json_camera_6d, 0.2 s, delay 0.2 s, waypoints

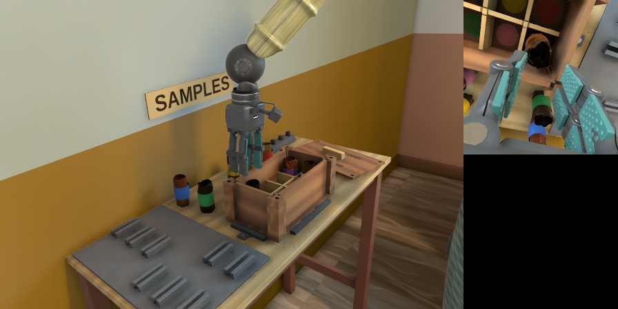R 34 20 857, 2 94 35, -65 28 -71, 43. Camera 507, -6 -91 -40
{"arm": {"position": [0.034, 0.020, 0.857], "rotation": [0.759, 0.215, -0.614, -0.650, 0.281, -0.706], "gripper": 0.043}}

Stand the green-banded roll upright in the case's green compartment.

{"arm": {"position": [-0.042, 0.024, 0.886], "rotation": [0.759, 0.214, -0.615, -0.648, 0.338, -0.683], "gripper": 0.043}}
